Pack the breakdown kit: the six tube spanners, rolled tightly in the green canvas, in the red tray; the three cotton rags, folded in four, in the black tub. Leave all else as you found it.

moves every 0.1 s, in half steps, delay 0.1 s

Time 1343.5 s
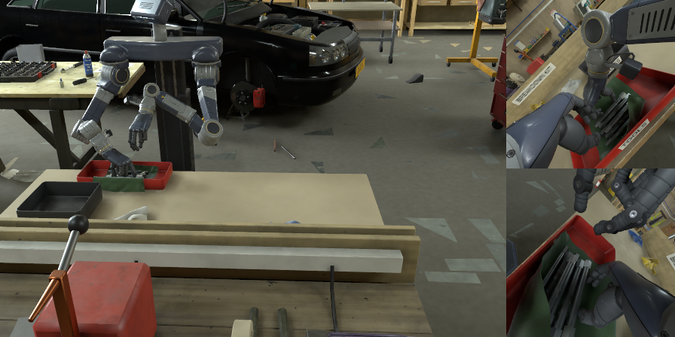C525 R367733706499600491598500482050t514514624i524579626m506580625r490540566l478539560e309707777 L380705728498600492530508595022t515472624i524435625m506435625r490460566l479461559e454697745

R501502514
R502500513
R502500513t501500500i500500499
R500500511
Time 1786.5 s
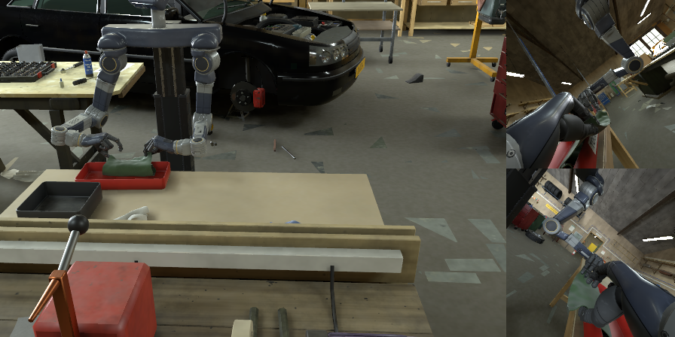C525 R350719745564577500577436501045t515517624i524577626m506577625r490540566l479539559e313701814 L385720744424564510564577492000t514459626i524451625m506452626r490457556l478458551e440708808

R489496503
R483494504
R479494502
R480492498501498499500
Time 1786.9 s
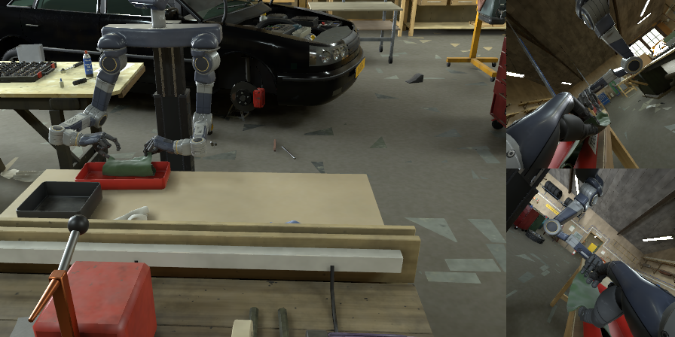C525 R346718745564577500577436501045t515517624i524577626m506577625r490540566l479539559e311700814 L385720744424564510564577492000t514459626i524451625m506452626r490457556l478458551e440708808

R484488494
R488486489
R492486485
R496490480499498501500
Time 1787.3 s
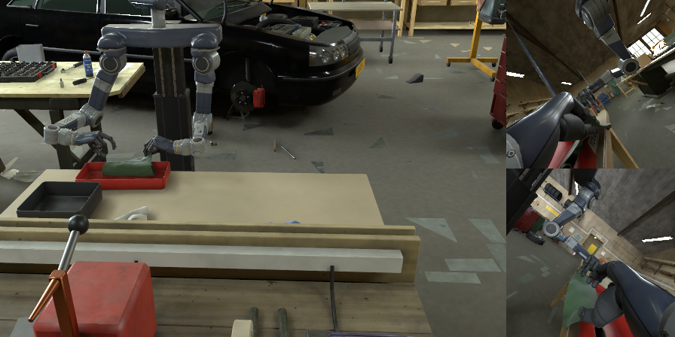C525 R343716742565576501576435501045t515517624i524577626m506577625r490540566l479539559e307698811 L385720744424564510564577492000t514459626i524451625m506452626r490457556l478458551e440708808

R499494477499496501500
R499496477500496500500
R500498476500496500500e475484471
R500500476500496500500
